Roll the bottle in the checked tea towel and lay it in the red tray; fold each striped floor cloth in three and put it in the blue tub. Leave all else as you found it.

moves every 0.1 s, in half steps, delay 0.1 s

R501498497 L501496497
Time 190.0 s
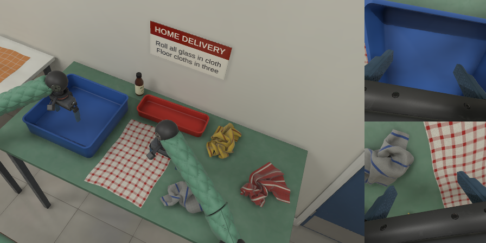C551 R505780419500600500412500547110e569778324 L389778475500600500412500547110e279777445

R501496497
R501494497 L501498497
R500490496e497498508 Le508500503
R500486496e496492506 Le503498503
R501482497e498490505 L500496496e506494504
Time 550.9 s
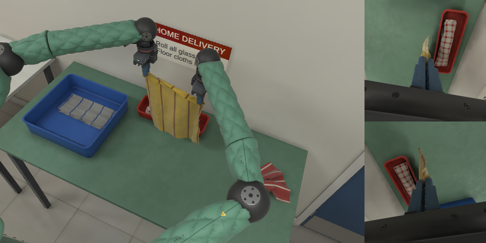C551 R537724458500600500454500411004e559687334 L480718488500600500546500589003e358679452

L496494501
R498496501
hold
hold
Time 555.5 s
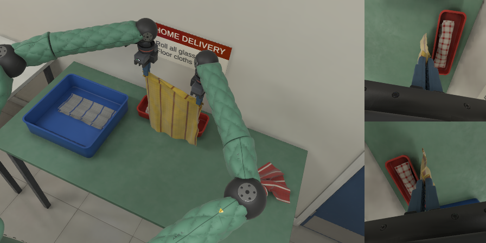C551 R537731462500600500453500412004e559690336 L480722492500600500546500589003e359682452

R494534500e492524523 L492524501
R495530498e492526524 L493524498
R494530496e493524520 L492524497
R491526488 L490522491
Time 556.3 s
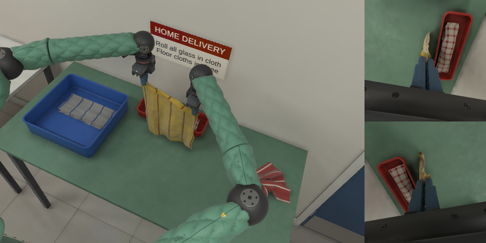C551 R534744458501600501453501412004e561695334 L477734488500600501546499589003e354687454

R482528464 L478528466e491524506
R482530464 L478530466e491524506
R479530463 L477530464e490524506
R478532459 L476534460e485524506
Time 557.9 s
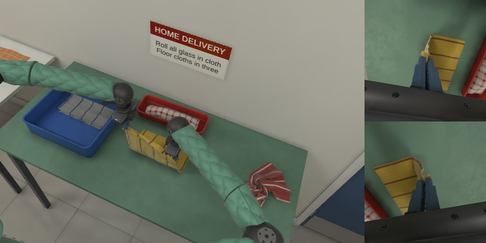C551 R515782423500600501453501412004e574710312 L459771453500600501546499589003e333701458

R475550454 L473550453
R475548454e502522495 L474548455
R475548452 L474548455
R475546454 L474546456e494524502
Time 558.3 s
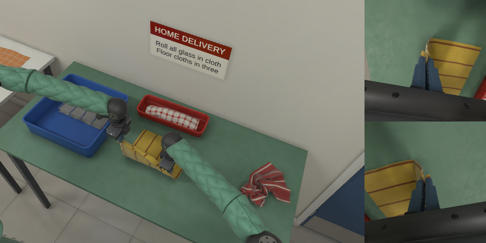C551 R510793414500600501453501412004e575715307 L454782443500600501546499589003e330706458

R476548451 L474548455
R476548451 L474546455
R475550454 L474548455
R476548456e498524501 L474546455
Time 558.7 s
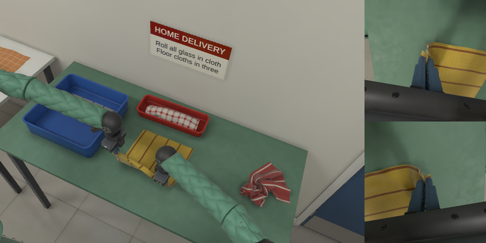C551 R505803404500600501453501412004e577720303 L449793434500600501546499589003e328711458

R477544458e498520501 L474544456
R481534462 L475540458
R483530464 L476540460
R486520471 L479534463
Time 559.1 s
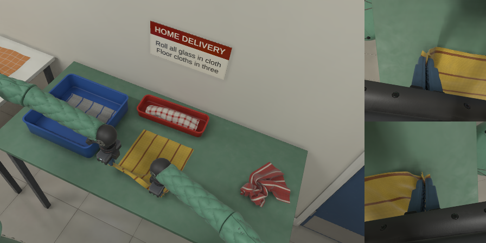C551 R501812396500600500453501412004e577724301 L444802425500600501546499589003e326716459

R487514477 L477532464
R487510479 L478530466
R488508481 L480530467
R488508481 L480528467e504518500
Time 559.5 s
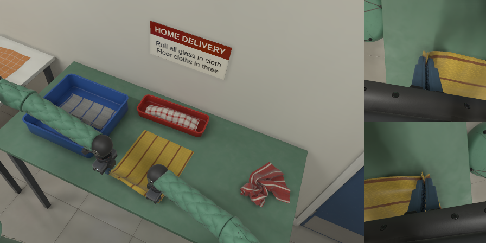C551 R499816391500600500453501412004e577726299 L440810418500600501546499589003e326721458

R491508482 L482524471e504514500
R492506486e500504504 L482522471
R493502488e498498507 L482522471
R494500491 L486518475
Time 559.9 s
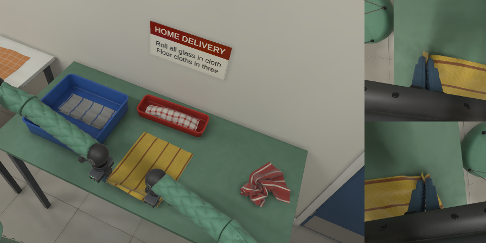C551 R497818388500600501453501412004e578728298 L437815411500600501546499589003e326724458

R495500493 L487514479
L490508487
L493504492
hold
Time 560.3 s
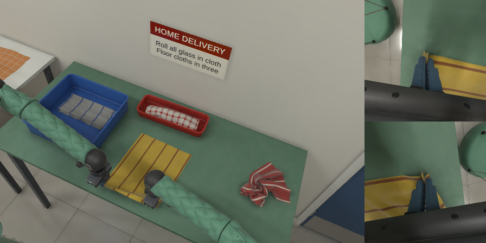C551 R497818387500600500453500412004e578728297 L435818408500600501546499589003e326726458

hold
hold
R499498496500500500514 L495498498500500500514
hold
R496496495 L494498496
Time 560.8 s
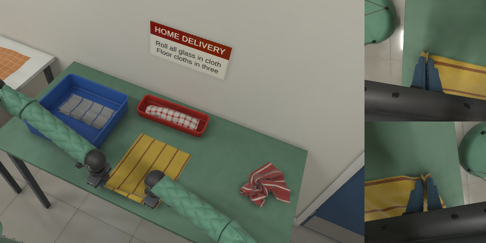C551 R497819387500600500453500412017e578728297 L435819407500600500546500589007e326727458

R493496494499500498511 L495496493500502500512
R493496492 L494496491
R494498491500500500505 L494498491500500500505
R495498493 L495498493
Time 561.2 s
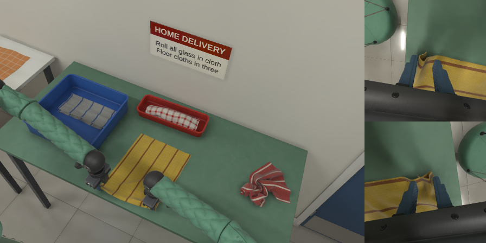C551 R496818386501600500453500412034e578728297 L434819406500600500547500588034e325727458

R496494495 L496494495
R495482498 L497482497
R496466500500500500504 L497468497500500500505
R496456500 L497456499
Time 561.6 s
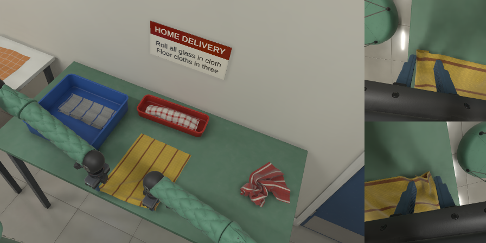C551 R496816385500600500453500412038e578727296 L434817405500600500547500588039e325726458

R496452501 L501452502
R502462510 L508462514
R508474520 L518476529500498500500e507486502
R516484535500498500500 L532484554e514484503
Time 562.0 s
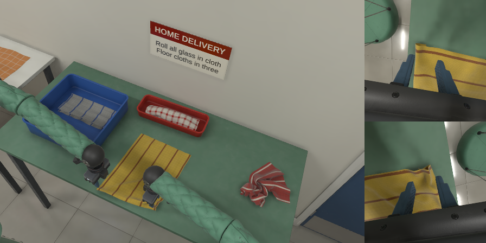C551 R496808386500600500453500412038e578724295 L435808407500600500547500589039e324722458

R524486549500498500503e493488531 L541486572
R529488557 L546488583
R531488563 L547490587
R529496564499498498500 L546496583502498499500
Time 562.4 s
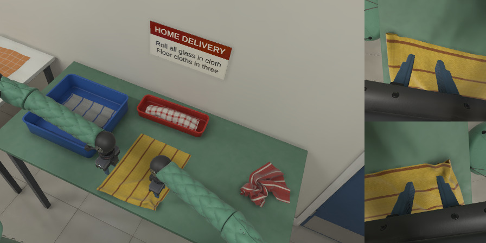C551 R502806397500600500454500411041e577721300 L445806423500600500546500589039e327718459

R532498565 L543498577
R535504572502498499500 L541504576501498497500e535508501
R540512579502498499500 L543512577499498498500e539510502
R540518579e480514557 L541518572500498500500
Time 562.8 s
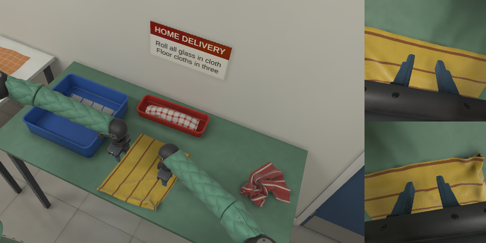C551 R510807413500600500455500410041e575722307 L455807441500600500545500589039e333719459

R537522572502498499500e479512556 L534522564502498499500
R526524554502498499500 L525524546
R516528535 L514530531502498499500
R507532519 L507534517
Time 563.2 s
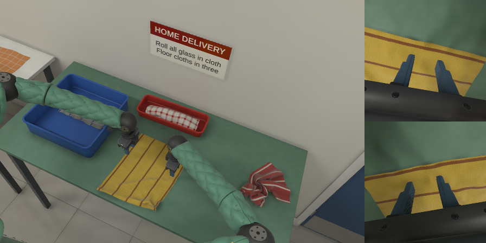C551 R517813426500600500456500410041e572724316 L462813453500600500544500590039e340721459

R504534509 L504534509
R501530504 L501532504
R500522500 L498524501
R497518499 L497518499
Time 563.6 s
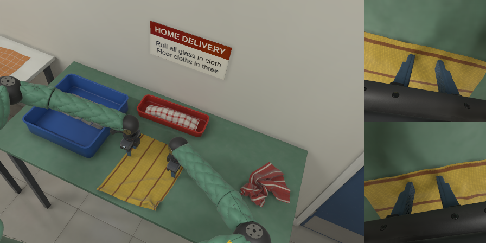C551 R519820429500600500456500410041e571728319 L463820455500600500543500590039e342726459

R496512500 L497512499
R496506500 L497506499
R497504499500500500497 L496504500
R497504499500500500496
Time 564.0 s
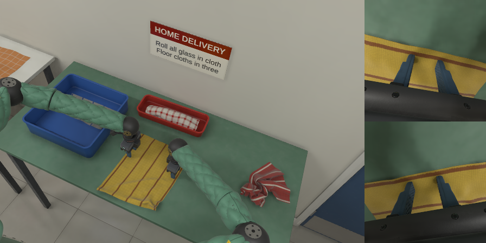C551 R519822429501600500456500410041e571729319 L463822455500600501543500590039e342728459

R497504499500500500509
hold
hold
hold
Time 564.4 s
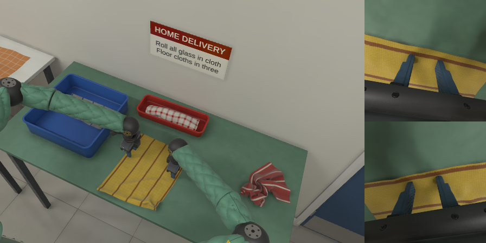C551 R519822429500600500457500410039e571730319 L463822455500600500543500590039e343728459

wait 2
R498504501500500500494 L498504501500500500495
L499504503
R499504503 L499504503500500500493
R500504504500500500493 L497504503499500498493
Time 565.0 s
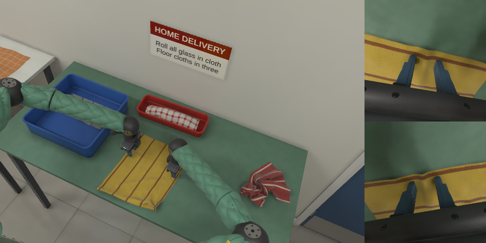C551 R519822429500600500457500410033e570730319 L464822456500600500543500590032e343728459

L497504503
R499504503500500500493 L499504503500500500493
R501504504 L499504503
R501504504500500500493 L499504503502500499493
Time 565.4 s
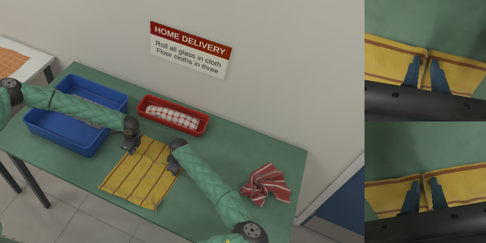C551 R519822430500600500457500410019e570730320 L464822456500600500543500590020e343728459

Re494500513 L499504503
R499504503502500499496 L499504503500500500495
L499504503
R501504502500500500497 L499504503500500500497
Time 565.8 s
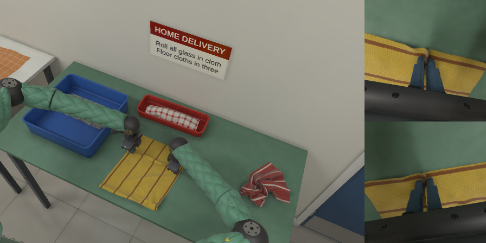C551 R519822431501600500456501410008e570729321 L464822457500600500543500590006e343728459

hold
R499504498500500500497
hold
L497504499499500498497
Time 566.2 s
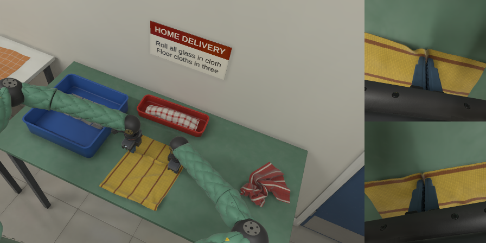C551 R520822431500600500456500410002e570729321 L464822458500600500543500590002e344728459

R499504498500498500504
hold
L498504501500500500504
hold
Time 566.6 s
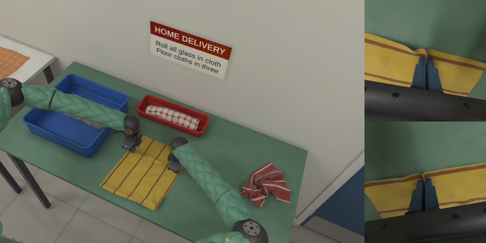C551 R520822431500600500457500410002e570729321 L464822458500600500543500590002e343729459

L497504499
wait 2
R500500500 L498502501
R501496502 L499498503
R503488507 L501488508
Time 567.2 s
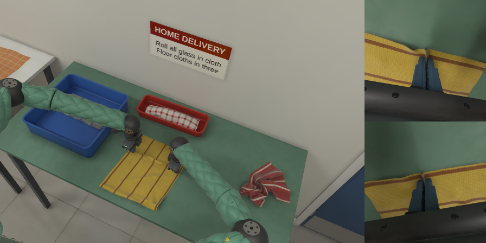C551 R520822432500600500457500410002e570729321 L465822458500600500543500590002e343729459

R504476511 L503478514e517494500
R507466517 L507466517
R508460520 L507458519
R510456524 L510456524
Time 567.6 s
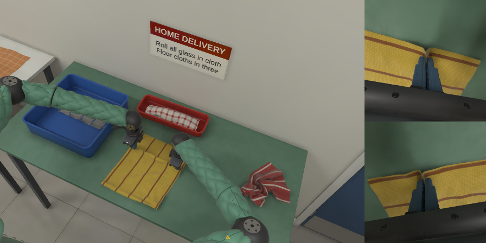C551 R522818435500600500457500410002e570727322 L466818461500600500543500590002e344726459

R511452528 L513454527
R512452532 L514454529
R512450532e488502524 L514450531e525484499
R510446526 L511446528e523480499
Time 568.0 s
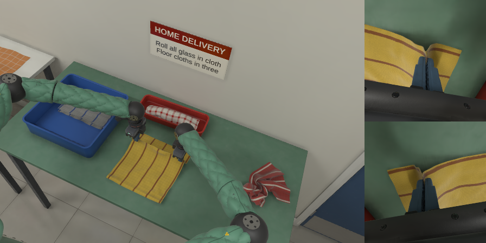C551 R525808441500600500457500410002e569724325 L469808468500600500543500590002e345722459

R508444520e488474529 L508442520e516494498
R503438514e488476524 L503438512e514484499
R501432508e492476518 L498436507e514474499
R499432503e491476516 L500432504e514476499
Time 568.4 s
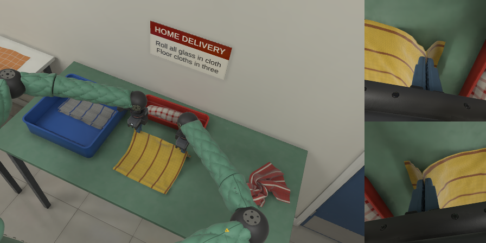C551 R527796445500600500457500410002e568719327 L471796472500600500543500590002e347717459

R499424503e491470514 L501428502e510476498
R498424501 L498422501
R499420503 L498420501
R499416503 L498418501
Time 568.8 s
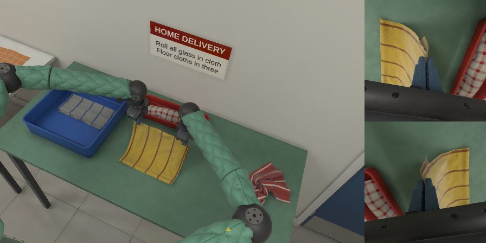C551 R527780446500600500457501410002e568711326 L472780472500600500543500590002e346709459

R497418499 L498418501e514472497
R496418500 L497418499e516468496
R496422500 L496420500e511472496
R491418499 L491418499e507474495
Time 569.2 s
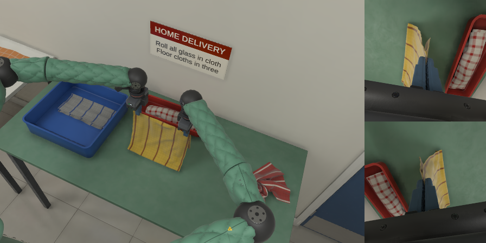C551 R527764446500600500457500410002e567704325 L472764473500600500543500590002e345701458

R485414500 L485416500e502472495
R474410499 L475412497e498468494
R466410501 L467408498
R457408500e476462531 L458408497500498500500
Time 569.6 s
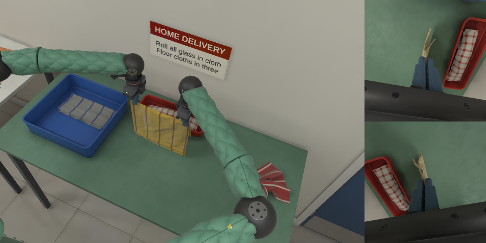C551 R524746447500600500457500410002e566697326 L468746473500600500543500590002e342692456

R453412501e473462534 L452412499
R451422502e473470536 L451426500
R450434505500498500500e472476539 L449434503
R449454507 L450452505
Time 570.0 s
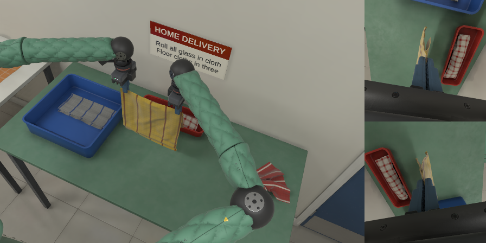C551 R514728447500600500457501410002e562687329 L459728473500600500542499591002e334685455

R450468509 L450466509
R449480513 L449482512500498500500
R445488518 L443490514e467506498
R437494520 L436492517e460508496
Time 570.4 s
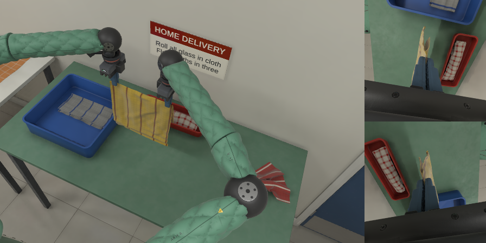C551 R503722450500600500458500409002e558684335 L448723475501600500542499591002e324683453

R431492521500498500500 L429490522e458512497
R426492525 L426492525e455516496
R421494529e450496563 L422494526e453516495
R421494529e448498564 L421494529e452516493
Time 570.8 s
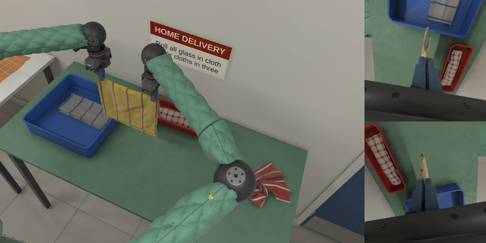C551 R488722456500600500459500409002e551682344 L432722481501600500542499591002e311684451

R422494531e446500564 L419494530e454516492
R420496532e442504566 L419494530501498502500e453518490
R420496532e439504565 L419494530e454518488
R418496532e433504565 L417494530e454516488
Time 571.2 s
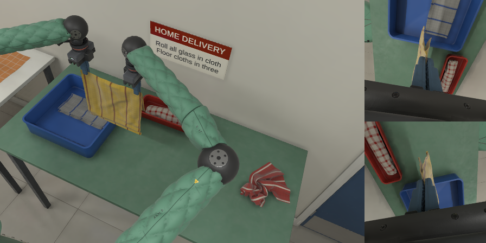C551 R471721464501600500459500409002e540679356 L415721488500600501541499591002e297686448

R417496530e432506563 L419494530e459518488
R423494528502498499500e433506559 L424494530e463516489
R427496529e434508556 L427494529e468516489
R431496527e433508554 L430494525500498500500e468516489
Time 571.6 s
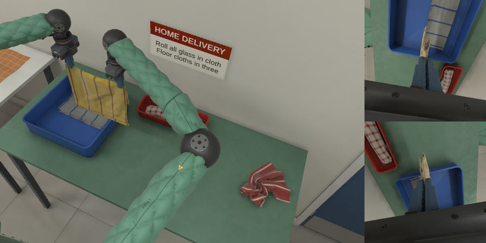C551 R453721471501600500459500409002e528678366 L397721496500600501541499591002e285689444

R434498524501500502500e435510549 L434496524e471516492
R434502524e434512550 L434502524e475516491
R434508524e431516549 L434508524e475518491
R432514525e429520549 L432512525e475520491
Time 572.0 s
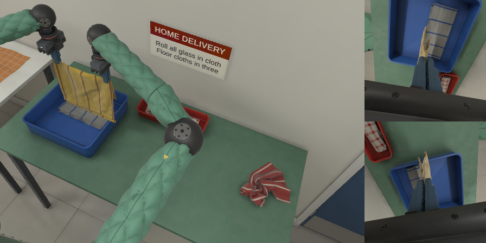C551 R438722478500600500459500409002e516677375 L382722502500600500540500592002e275691440

R432518525e428522548 L432516525e475520491
R434522524e428524546 L436522523
R442524521e434528541 L442524521
R453528516e440530539 L451526517
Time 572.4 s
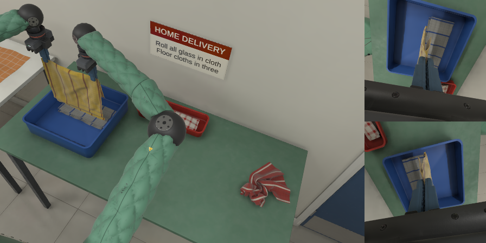C551 R424726484501600500459500409002e504679383 L368726508501600500540500592002e267695436

R462528513e450528531 L462526513
R476530505 L475528508
R486528501 L486528503
R494530500 L496530500
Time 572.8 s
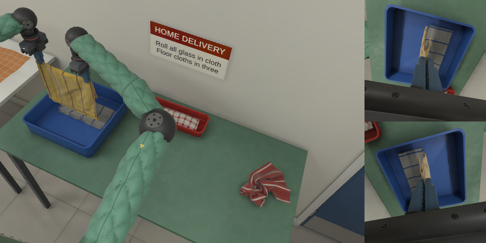C551 R416733487501600500459500409002e497683387 L360733512500600500540500592002e262699434

R497532499 L497530499
R499536498 L497534499
R499538498 L497536497
R499536496e482524514 L499536496
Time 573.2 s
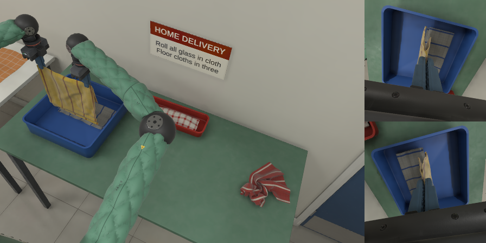C551 R415741487500600500459500409002e497688389 L359741512500600500540500592002e261702433

R499530496e480522514 L501532497
R500520496 L503520497
R502512495 L502510495
R503504497 L502502495
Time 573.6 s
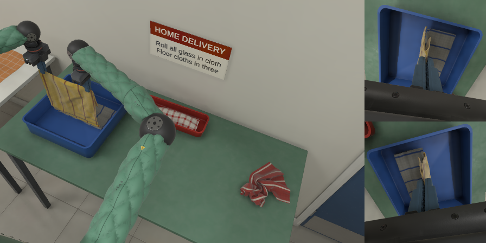C551 R415748487500600500459500409002e497690389 L359748512500600500540499592002e260704433

hold
hold
hold
hold
hold
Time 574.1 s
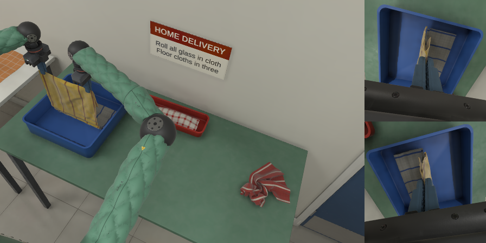C551 R415749488500600500459500409002e497691389 L359748512500600500540499592002e260705433

R504496494 L503496497
L505496496
hold
hold
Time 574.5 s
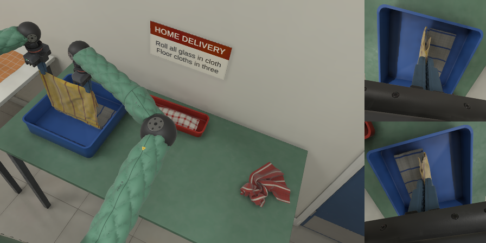C551 R416748487500600500459500409002e498691389 L360748512500600500540499592002e260705433

hold
hold
hold
hold
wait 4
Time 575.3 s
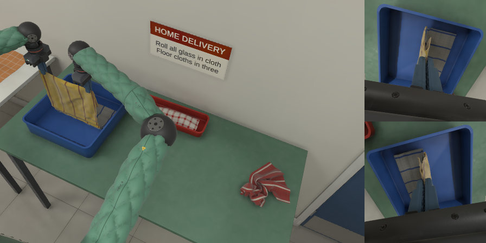C551 R416748487500600500459500409002e498691389 L360748512500600500540499592002e260705433

hold
R500500496 L500500496
R502504495 L500504496
R502512495 L500512496
R500518496 L500520494e509504507
R500524494 L499524492
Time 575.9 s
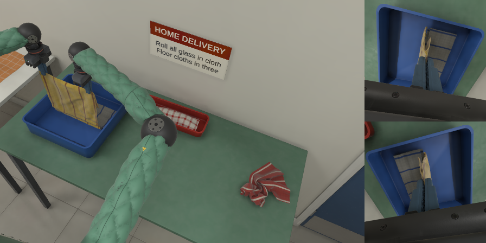C551 R416750487500600500459500409002e498692389 L360750512500600500540499592002e260705433

R498524490 L499524492
R497524488 L498526490
R497524486 L497522486
R495522481498500501500 L493520481498500501500
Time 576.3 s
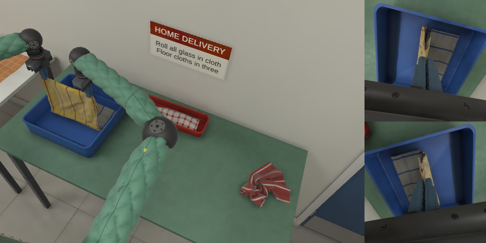C551 R415756486500600500459500409002e499695389 L359756511500600500540500592002e259706432

R492518475e488516509 L490518476
R489518472498500501500 L491518471498500501500
R489516472 L491518471
R490520469498498501500 L489520472498500501500
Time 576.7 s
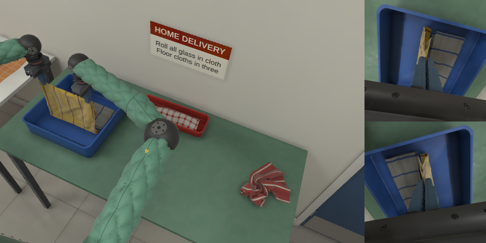C551 R413761482500600499459499409002e501697389 L357761506500600499540501592002e255708430

R491522471 L489522472
R491526471496500501500 L490524469496500501500
R490526469 L490526469
R490528469e492524507 L490528469
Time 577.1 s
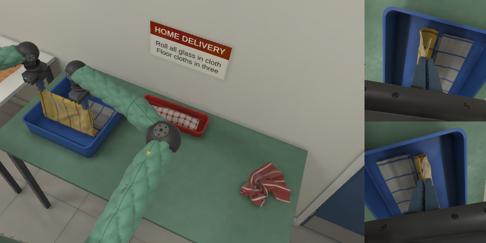C551 R411767476500600498460498408002e502700389 L355767501499600498540502592002e252711428

R488528468498500501500e493520505 L488528468498500501500
R488528468 L489526468
R488528468496500501500 L489528468498500501500
R490528469 L490528469496500501500e497502497
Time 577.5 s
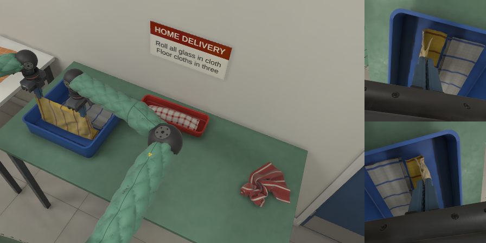C551 R408773470499600496460496409002e504702388 L352774495499600497540504591002e248713424

R490528469 L488526470e497504497
R490526469499500503500 L488524470
R488524468 L488526468498500501500
R488526468498500501500 L488526470
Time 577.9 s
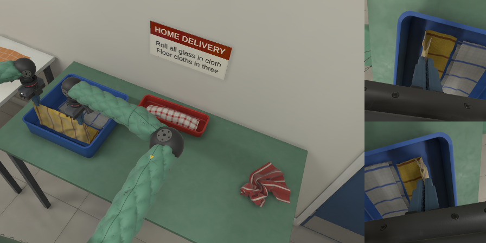C551 R406780464498600495460494409002e505706388 L350780489498600495540505591002e245714421

R488528468e491518506 L489526468498500501500
R490526469498500501500 L489524468498500501500
R490524469496500501500 L489524468498500501500
R490524469 L491524471498500501500
